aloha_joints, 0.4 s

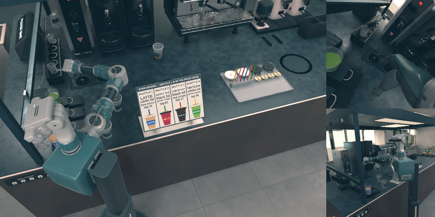R joints 112 85 -116 90 57 -68 68, 505 -578 235, 2 -1 -100, 58 -81 1, 96, tips 15 -12 123, 24 106 124, 6 107 126, -10 40 66, -22 40 59. Torso joints 846. Base. Camera -509 382 1438, 24 -60 -77, -93 -37 0
[1.950, 1.483, -2.028, 1.578, 0.995, -1.179, 1.185, 1.00, 0.015, -0.012, 0.123, 0.024, 0.106, 0.124, 0.006, 0.107, 0.126, -0.010, 0.040, 0.066, -0.022, 0.040, 0.059, 0.846, 0.000, 0.000, 0.000]

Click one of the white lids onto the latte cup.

[1.961, 1.664, -1.942, 1.622, 0.926, -1.339, 1.241, 1.00, 0.015, -0.012, 0.123, 0.023, 0.106, 0.124, 0.006, 0.107, 0.126, -0.010, 0.040, 0.066, -0.021, 0.039, 0.060, 0.846, 0.000, 0.000, 0.000]
